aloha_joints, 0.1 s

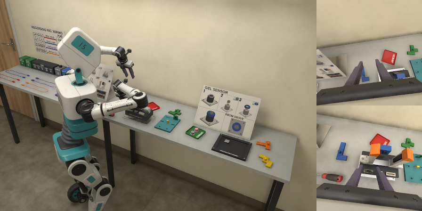R joints 102 22 -94 121 -109 73 71, 428 28 121, 43 27 -86, 54 -84 1, 49. L joints 122 36 -94 100 -88 102 93, 508 205 271, 37 23 -90, 54 -84 0, 49. Torso joints 346. Base. Camera -265 -1614 1178, 42 75 -51, 87 -48 2
[2.121, 0.626, -1.649, 1.751, -1.543, 1.773, 1.631, 0.38, 1.779, 0.386, -1.648, 2.111, -1.905, 1.281, 1.241, 0.38, 0.346, 0.000, 0.000, 0.000]

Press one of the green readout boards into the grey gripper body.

[2.121, 0.625, -1.650, 1.751, -1.544, 1.773, 1.631, 0.38, 1.779, 0.388, -1.646, 2.110, -1.899, 1.280, 1.237, 0.41, 0.346, 0.000, 0.000, 0.000]
